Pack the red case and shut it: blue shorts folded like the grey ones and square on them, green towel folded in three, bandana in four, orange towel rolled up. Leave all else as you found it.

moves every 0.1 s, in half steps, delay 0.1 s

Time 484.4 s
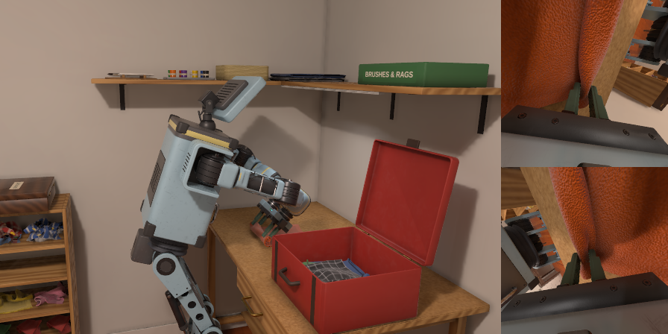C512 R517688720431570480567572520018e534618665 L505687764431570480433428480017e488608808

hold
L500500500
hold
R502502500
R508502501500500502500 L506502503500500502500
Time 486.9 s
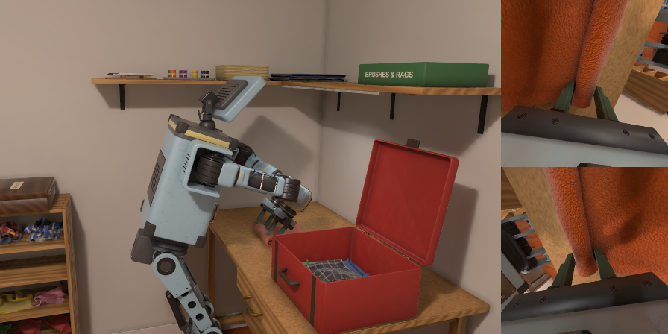C512 R524688722445582484579557523041e537612662 L512687766445582484421443477041e487604811

R510498504504500490504e507486495 L508498501502500490504
R508500501504500490500 L506500503502500490500
R510498502504500489503 L508498503504500489503
R508500503502500488500 L506500501504500489500
R508498503502500490500 L508498501502500490500
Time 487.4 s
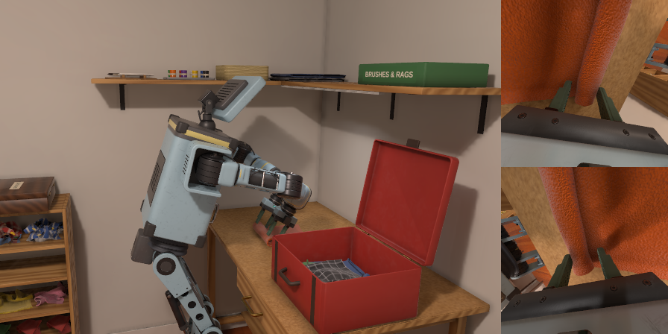C512 R526687723454588487584548525048e539608661 L514687767454588487416452475048e485601813

R506500501501500494500 L506498501501500494500
R502500500 L502500500
hold
hold
R502492500503500492505 L504492503503500494505
R506482501504500487510 L506482503504500487510
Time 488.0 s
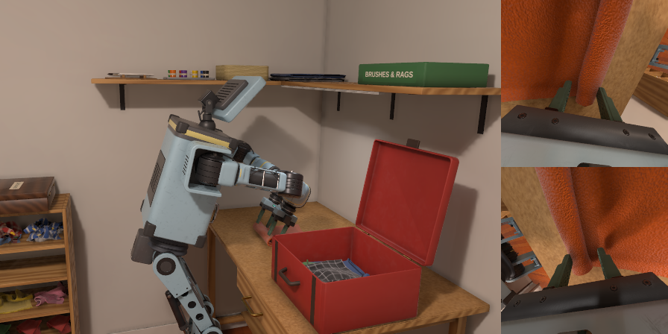C512 R527687723457589487586545525049e540606660 L515687767457589487414455475048e484600814

R508478501505500485500 L508476501505500485500
R504480501505500485505 L506480501505500485506e492474513
R502486500506500479500 L502486502506500479500e485474518
R496492497507500473506 L494492499506500475505e478478521
R492492499507500471500 L492492497507500473500
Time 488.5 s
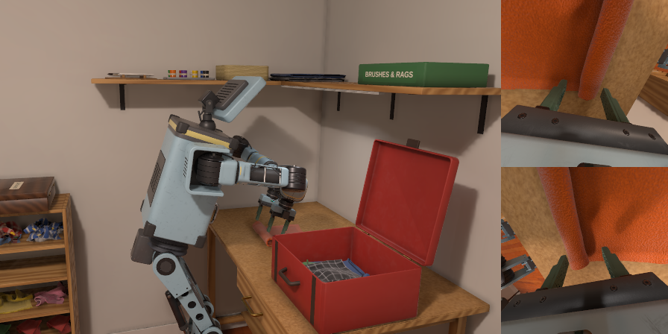C512 R528682723473596492592528527069e543598656 L516682767473596492408472473069e480593819

R492494499507500473505 L492492497509500473506
R492494499509500473500 L492494499509500471500
R492492497509500471506 L492494499507500471505
R492490499509500471500 L492490499507500473500
R492492499507500471500 L492492497509500473500
